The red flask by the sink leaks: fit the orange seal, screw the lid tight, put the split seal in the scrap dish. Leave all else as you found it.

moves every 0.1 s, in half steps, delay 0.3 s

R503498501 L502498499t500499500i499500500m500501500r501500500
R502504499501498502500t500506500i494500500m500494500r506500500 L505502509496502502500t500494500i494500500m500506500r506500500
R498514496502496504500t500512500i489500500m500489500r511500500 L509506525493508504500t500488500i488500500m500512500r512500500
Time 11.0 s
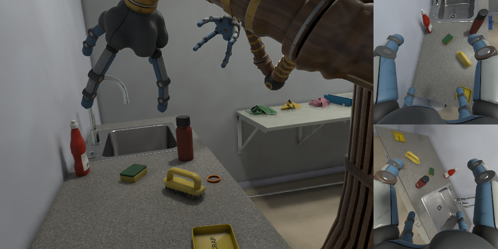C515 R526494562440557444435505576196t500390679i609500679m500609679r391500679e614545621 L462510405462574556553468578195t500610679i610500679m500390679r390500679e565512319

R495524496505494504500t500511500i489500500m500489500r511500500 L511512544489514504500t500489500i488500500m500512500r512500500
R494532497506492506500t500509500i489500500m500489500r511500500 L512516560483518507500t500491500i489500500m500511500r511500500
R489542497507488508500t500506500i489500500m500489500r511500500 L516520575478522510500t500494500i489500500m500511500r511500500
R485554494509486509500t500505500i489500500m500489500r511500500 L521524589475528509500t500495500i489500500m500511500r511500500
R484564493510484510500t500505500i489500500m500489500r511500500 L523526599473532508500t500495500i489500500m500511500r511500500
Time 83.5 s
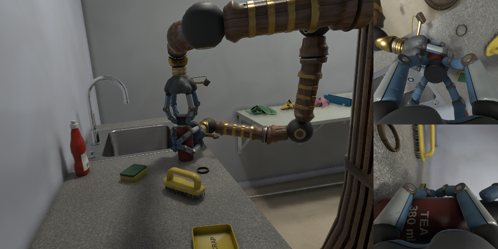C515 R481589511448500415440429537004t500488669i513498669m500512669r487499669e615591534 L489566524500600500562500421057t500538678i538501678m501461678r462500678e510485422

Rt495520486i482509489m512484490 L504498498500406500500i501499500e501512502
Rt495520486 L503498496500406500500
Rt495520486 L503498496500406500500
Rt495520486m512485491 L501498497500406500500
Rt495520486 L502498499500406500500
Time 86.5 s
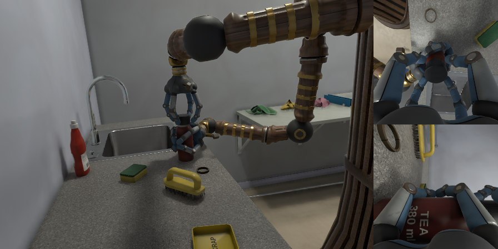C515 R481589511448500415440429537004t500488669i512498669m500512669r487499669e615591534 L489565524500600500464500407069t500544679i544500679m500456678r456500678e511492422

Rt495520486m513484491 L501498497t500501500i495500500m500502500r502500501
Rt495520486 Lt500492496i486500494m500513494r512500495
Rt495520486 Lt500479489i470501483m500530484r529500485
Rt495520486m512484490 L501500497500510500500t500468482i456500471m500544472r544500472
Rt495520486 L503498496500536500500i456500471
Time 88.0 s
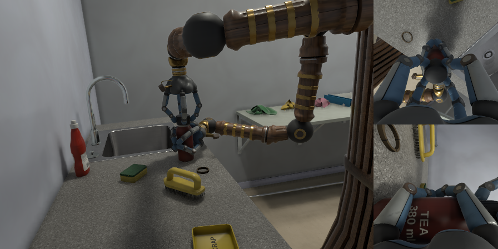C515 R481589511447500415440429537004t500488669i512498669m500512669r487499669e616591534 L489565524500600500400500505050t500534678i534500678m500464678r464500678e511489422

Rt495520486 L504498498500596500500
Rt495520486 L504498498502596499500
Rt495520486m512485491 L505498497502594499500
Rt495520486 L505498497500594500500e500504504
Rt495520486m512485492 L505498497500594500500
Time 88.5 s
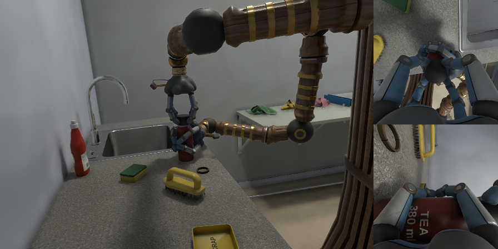C515 R481589511447500415440429537004t500488669i512498669m500512668r487499669e616591533 L488566524500600500442500582050t500534678i534500678m500464678r464500678e510487422

Rt495520486 L504498498500594500500
Rt495520486 L503498496500594500500
Rt495520486 L504498495500594500500
Rt495520486 L504498495500594500500
Rt495520486m512484491 L503498496500594500500m498543474r542502474
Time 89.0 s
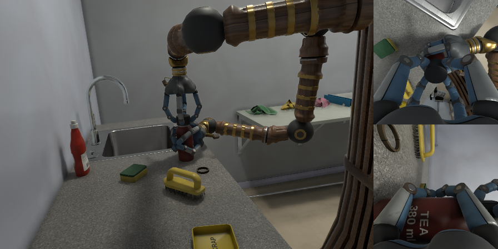C515 R481589511447500415440429537004t500488669i512498669m500512669r487499669e616591533 L489566524500600500528500596050t500534678i534500678m500464678r464500678e510487422

Rt495520486 L503498496500594500500
Rt495520486 L503498496500594500500
Rt495520486 L503498496500594500500e500506504
Rt495520486 L503498496498594501500
Rt495520486 L503498496498594501500
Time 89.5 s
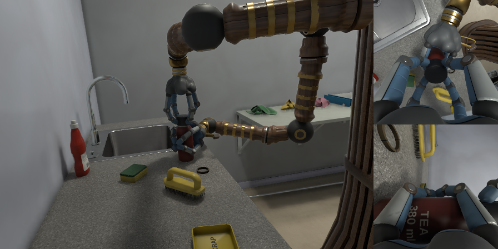C515 R481589511447500415440429537004t500488669i512498669m500512669r487499669e616591533 L489566524500600501595500530050t500534678i534499678m500464678r464500678e510485422

Rt495520486 L501498497500594500500
Rt495520486 L501498497500594500500
Rt495520486 L503498496500594500500t500473486i461500475m499539477r539501477
Rt495520486 L503498496500586500500t500487495i481500491m500519492r519501492
Rt495520486 L501498497500574500500t500501500i500500501m500500501r501500500
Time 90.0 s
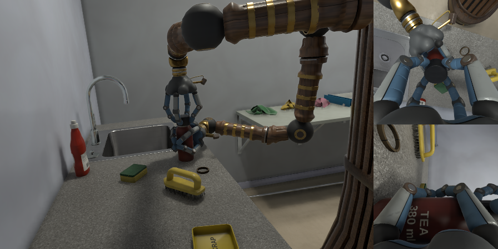C515 R481589511447500415440429537004t500488669i512498669m500512669r487499669e615591534 L489566524500600500587500452050t500534678i534499678m500464678r464500678e510485422

Rt495520486 L501498497500550500500t500501500i501500500m500499500r499500500
Rt495520486 L504500498500524500500t500501500i501500500m500499500r499500500
Rt495520486 L504500498500490500500t500501499i501500499m500499499r499500499
Rt495520486 L501500497500456500500t500503499i503500499m500497499r497500499
Rt495520486m513484490 L501500497500430500500t500508500i509500500m500493500r493500500e500510504
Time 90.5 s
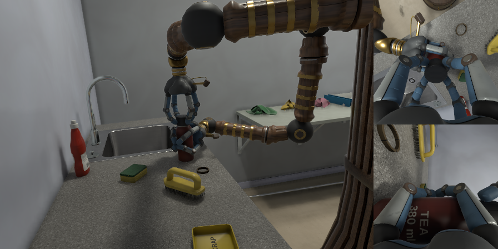C515 R481589511447500415440429537004t500488669i512498669m500512669r487499669e615591534 L489566524501600500547500412055t500537678i536499679m500462679r462500679e510484422

Rt495520486 L504498498500414500500t500507501i509500500
Rt495520486 L504498498500408500500i506500500m500496501r496500501
Rt495520486m512484491 L501496497500406500500
Rt495520486 L501498497500406500500
Rt495520486m512485492 L504498498500406500500e501510502
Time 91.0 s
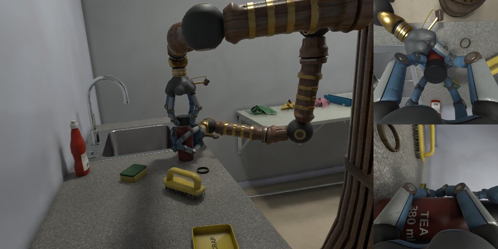C515 R481589511447500415440429537004t500488669i512498669m500512669r487499669e615592534 L489566524500600500591500459069t500544679i545500679m500456678r455500678e510485422

Rt495520486 L504498498500406500500
Rt495520486m513484491 L501498497500406500500
Rt495520486 L501498497500406500500
Rt495520486 L504498498500406500500
Rt495520486 L504500498500406500500
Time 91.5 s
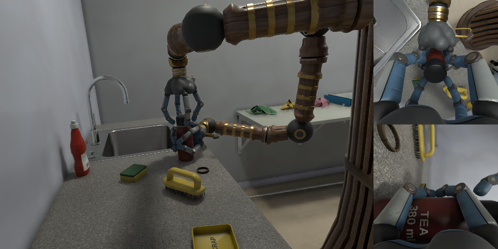C515 R481589511448500415440429537004t500488669i512498669m500512669r487499669e615591534 L489566524500600500589500546069t500545679i545500679m500455679r455500679e510486422

Rt495520486 L502500499500406500500
Rt495520486 L501498497500406500500e501512502
Rt495520486 L503498496501406502500
Rt495520486 L503500496500406500500
Rt495520486 L504498498500406500500
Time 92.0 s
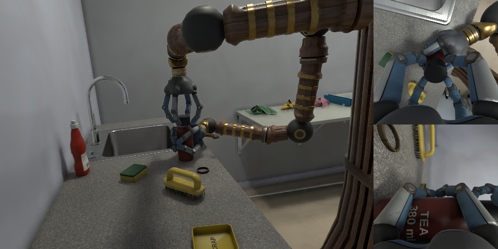C515 R481589511448500415440429537004t500488669i512498669m500512669r487499669e615591534 L489566524501600500520500598069t500545679i545500679m500455679r455500679e510487422

Rt495520486 L502498499500406500500
Rt495520486 L502498499500406500500
Rt495520486 L503498496500406500500
Rt495520486 L503498496500406500500
Rt495520486 L501498497500406500500e501510502
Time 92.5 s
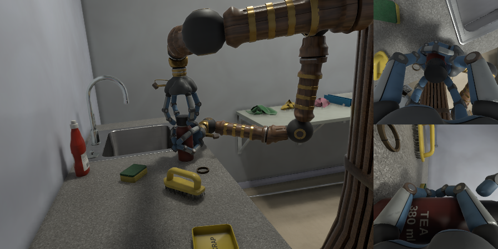C515 R481589511448500415440429537004t500488669i512498669m500512669r487499669e615591534 L489566524500600500435500576069t500545679i545500679m500455679r455500679e510488422

Rt495520486 L502498499500406500500
Rt495520486m512483490 L504498498500406500500
Rt495520486 L504498498500406500500
Rt495520486 L503498496499406498500e502514504
Rt495520486 L501498497499406498500
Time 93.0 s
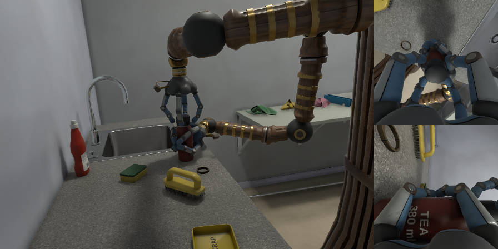C515 R481589511448500415440429537004t500488669i512498669m500512669r487499669e615591534 L489566524500600501400500497069t500545679i545500679m500455679r455500679e511490422

Rt495520486 L502500499500406500500
Rt495520486 L502498499500408500500
Rt495520486 L504498498500420500500
Rt495520486 L503498496500436500500t500497500i497500500m500503500r503500500
Rt495520486 L503498496500460500500t500491500i492500500m500509500r509500500
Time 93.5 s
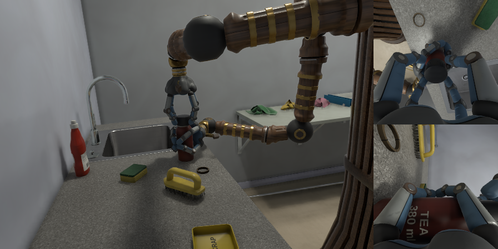C515 R481589511448500415440429537004t500488669i512498669m500512669r487499669e615591534 L489566524500600500440500420069t500545679i545500679m500455679r455500679e511492422

Rt495520486 L501498497500482500500t500488500i489500500m500512500r512500500
Rt495520486 L502500499500494500500t500488500i489500500m500512500r512500500
Rt495520486 Lt500498499i496500498m500505498r504500498
Rt495520486 L504500498t500486492i481500490m499522488r521500489
Rt495520486 Lt500475484i465500478m499538476r537500477
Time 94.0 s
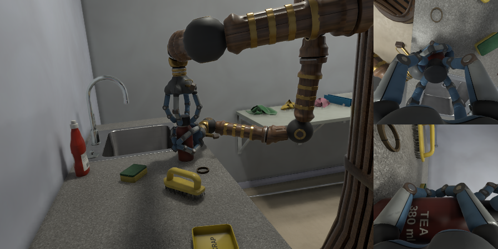C515 R481589511448500415440429537004t500488669i512498669m500512669r487499669e615591534 L489566524500600500470500405053t500536680i537500679m501463680r463500680e511492422

Rt495520486 Lt500470482i459500475m499544472r543500473
Rt495520486 Li461500476m499542473
Rt495520486 L504496498500516500500m500542474
Rt495520486 L504496498500542500500
Rt495520486 L504496498500566500500i462501477
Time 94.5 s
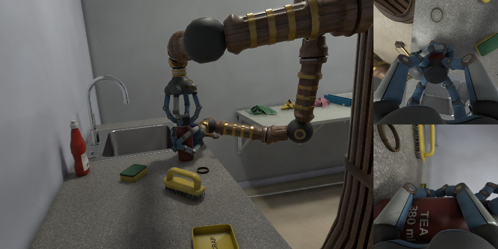C515 R481589511448500415440429537004t500488669i512498669m500512669r487499669e615591534 L489566524500600500470500405050t500534677i534499677m500465678r464500678e511493422

Rt495520486 L504496498500584500500
Rt495520486 L503496496500592500500
Rt495520486 L503496496500594500500e500500504
Rt495520486 L504496498500594500500
Rt495520486 L504496498500592500500
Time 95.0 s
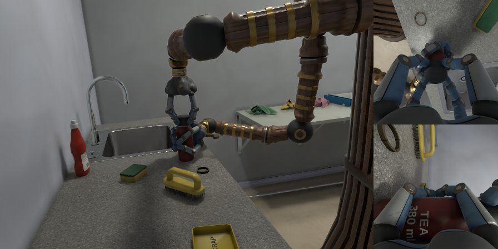C515 R481589511447500415440429537004t500488669i512498669m500512669r487499669e616591534 L489566524500600500419500441050t500534677i534499677m500465678r464501678e511491422

Rt495520486 L504496498500592500500
Rt495520486 L504496498500594500500
Rt495520486 L504496498500594500500
Rt495520486 L504496498500594500500
Rt495520486 L504496498500594500500i462502477r542498474
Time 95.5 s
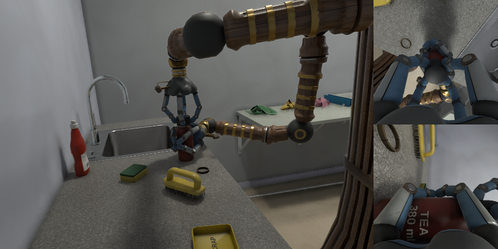C515 R481589511447500415440429537004t500488669i512498669m500512669r487499669e616591533 L489567524500600500403500526050t500534677i534499677m500465678r464501678e511490422

Rt495520486 L503496496500594500500
Rt495520486 L503496496501594502500e500504500
Rt495520486 L503496496501594502500
Rt495520486 L503496496500592500500
Rt495520486 L503496496500592500500
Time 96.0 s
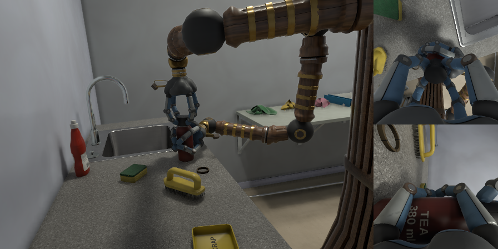C515 R481589511447500415440429537004t500488669i512498669m500512669r487499669e616591533 L489567524500600500460500591050t500534677i535500677m500465678r465500678e510488422

Rt495520486 L504496498500594500500
Rt495520486 L504496498500594500500
Rt495520486 L504496498500594500500
Rt495520486 L503496496500594500500
Rt495520486 L503496496500592500500
